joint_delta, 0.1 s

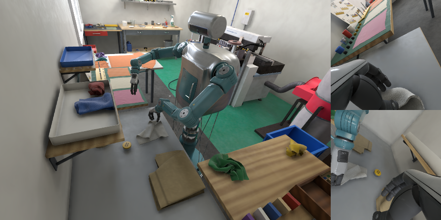R joints 50 62 -57 109 87 -51 -27, 439 -219 233, 5 7 -100, 47 88 9, 36, tips 15 21 124, 21 72 125, 4 72 125. L joints 52 13 -98 94 30 -51 36, 322 -66 45, -5 9 -99, -50 86 10, 33, tips 15 -23 124, 21 -70 126, 4 -70 125. Torso joints 427. Base. Camera 667 834 860, -35 -73 -59, -92 38 7

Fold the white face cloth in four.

R500500500500500500500501t500500500i500500500m500500500 L500500500500500499500503t500501500i500498500m500498501 B500500500
